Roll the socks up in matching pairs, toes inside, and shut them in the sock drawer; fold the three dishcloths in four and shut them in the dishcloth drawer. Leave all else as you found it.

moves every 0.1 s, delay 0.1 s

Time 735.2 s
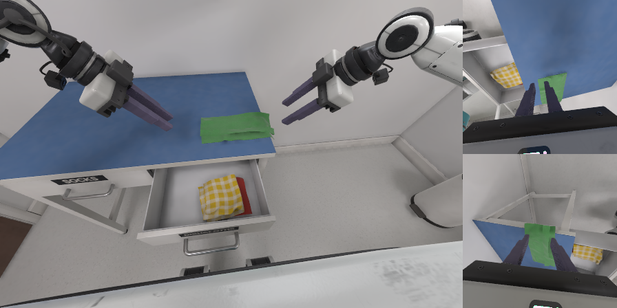C551 R542578347457584534485531406057e626536274 L458573328547586519484487598024e380520257 E493552

R488501503496515501500 L473497492495499502500
R488501503496516501507 L474497492495498501500e494497489
R487501503496517502500 L475497493496498501500
R487501503496516502507 L477497493496499502500
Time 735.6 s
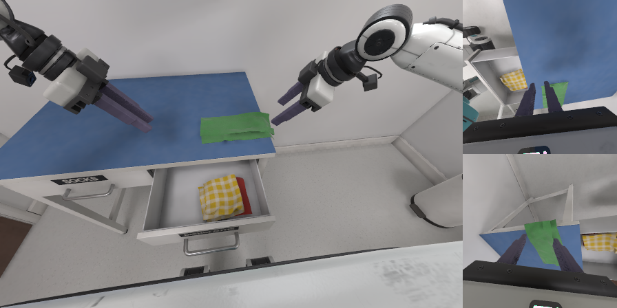C551 R537578349464585538462524411071e622535279 L446571325546588514482494598024e377520252 E493552

R487501503496516502500 L479498494496499502500
R488501503496516502506 L481498495496499501500
R487501502496515501500 L485498495497499501500
R487501502496515501507 L489499497498499501500
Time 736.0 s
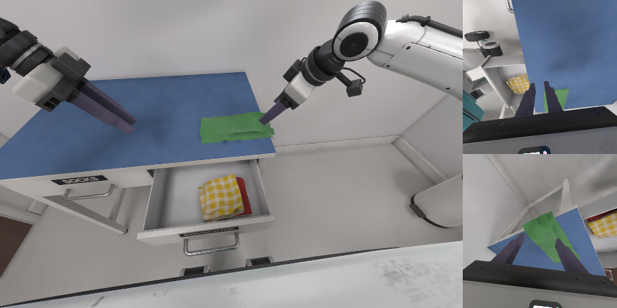C551 R531579350472587541440517422084e616534285 L437570322544589510480499598024e375520249 E493552

R487502502496515502500e484493513 L494500498
R486502501496515502506e483494513 L498500499
R485503500496515501500e479498515
R483504501496516502506e477497515
